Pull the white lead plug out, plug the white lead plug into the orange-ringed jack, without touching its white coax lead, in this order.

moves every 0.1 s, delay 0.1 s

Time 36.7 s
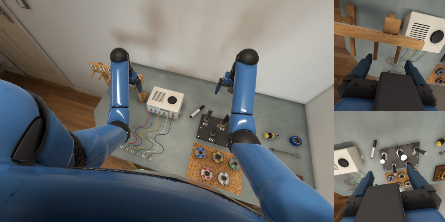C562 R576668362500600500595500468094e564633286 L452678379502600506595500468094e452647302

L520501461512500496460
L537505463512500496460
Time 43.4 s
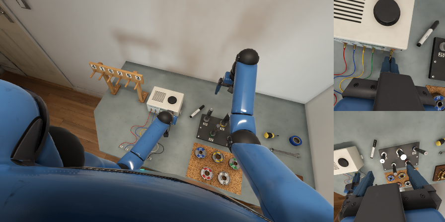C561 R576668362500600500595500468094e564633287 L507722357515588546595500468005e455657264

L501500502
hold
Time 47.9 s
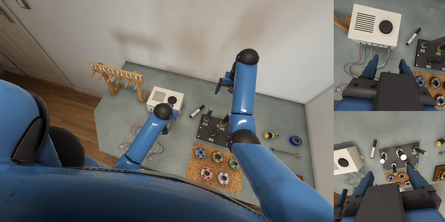C562 R576668362500600500595500468094e564633286 L506693350515588546595500468060e452657259

L499500500
hold
hold
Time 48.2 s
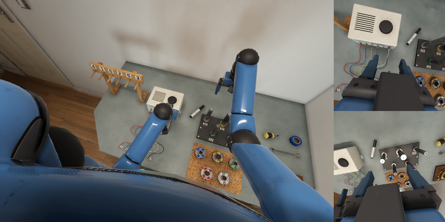C562 R576668362500600500595500468094e564633287 L505693350515588546595500468060e452657259

hold
hold
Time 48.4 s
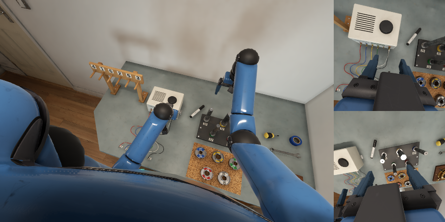C562 R576668362500600500595500468094e564633287 L505693350515588546595500468060e452657259

hold
hold
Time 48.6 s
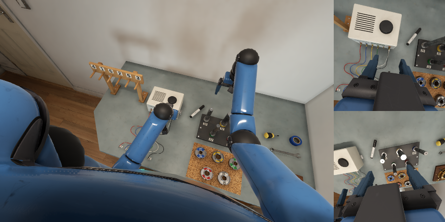C562 R576668362500600500595500468094e564633286 L505693350515588546595500468060e452657259

hold
hold
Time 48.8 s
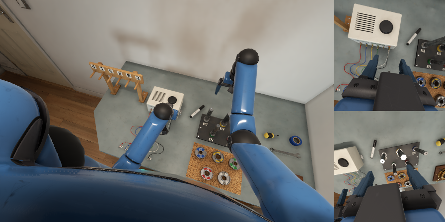C562 R576668362500600500595500468094e564633287 L505693350515588546595500468060e452657259

hold
hold
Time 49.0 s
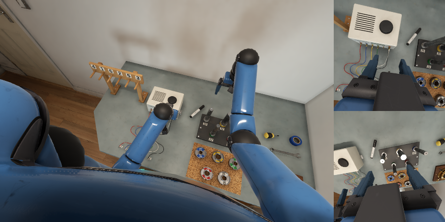C562 R576668362500600500595500468094e564633287 L505693350515588546595500468060e452657259

done
